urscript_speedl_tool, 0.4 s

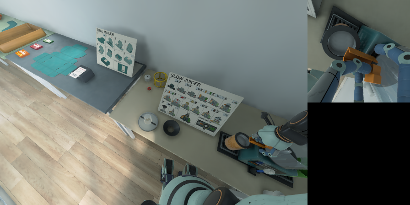R 506 521 108, 22 98 5, 86 -17 -49, 49, tips 0 15 127, 36 21 146, -36 21 147. Base. Camera 1462, 0 85 53, 100 0 0

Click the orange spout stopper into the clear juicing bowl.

speedl(in_tool([0.000, -0.018, -0.004, 0.00, 0.00, 0.00]), a=5)
rq_move(165)
set_thumb([0.000, 0.000, 0.000])
set_index([0.000, 0.000, 0.000])
set_middle([0.000, 0.000, 0.000])
set_base([0.000, 0.000, 0.000])
